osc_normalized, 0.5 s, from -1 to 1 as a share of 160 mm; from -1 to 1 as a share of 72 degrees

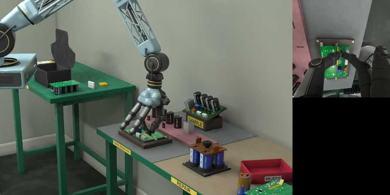R 680 -126 70, -10 -5 -99, -87 -48 12, 1, tips 0 -13 176, 30 109 169, 0 12 178, -30 116 165. Base. Camera 537 -2034 748, 6 96 -27, 100 -7 0

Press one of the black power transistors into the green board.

[-0.007, 0.011, -0.047, 0.003, 0.000, 0.000, 1.00, 0.000, 0.000, 0.000, 0.000, 0.000, 0.000, 0.000, 0.000, 0.000, 0.000, 0.000, 0.000, 0.000, 0.000, 0.000]
